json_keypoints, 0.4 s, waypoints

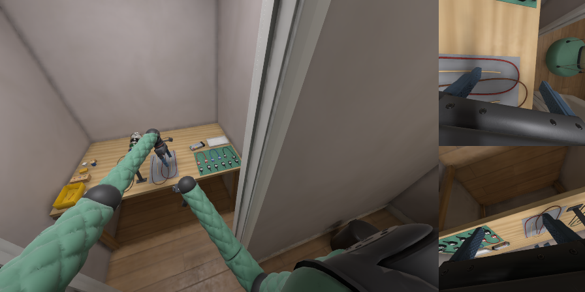R 719 -32 918, 59 5 -80, 5 99 10, 110. L 984 37 929, -23 -25 -94, -96 23 18, 110. Base. Camera 146 -30 1650, 74 -28 -61, -35 -94 0
{"right": {"points": [648.2, -37.9, 1014.5, 716.0, -96.5, 911.6, 722.6, 32.7, 924.4]}, "left": {"points": [1012.2, 67.9, 1041.8, 922.1, 52.2, 940.5, 1046.6, 22.7, 917.7]}, "base": [0.0, 0.0, 0.000]}

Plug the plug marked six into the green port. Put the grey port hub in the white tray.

{"right": {"points": [647.7, -38.1, 1014.9, 715.6, -96.7, 912.0, 722.2, 32.5, 924.9]}, "left": {"points": [1011.9, 67.7, 1042.4, 921.8, 52.1, 941.1, 1046.4, 22.6, 918.3]}, "base": [56.3, 33.6, -0.051]}
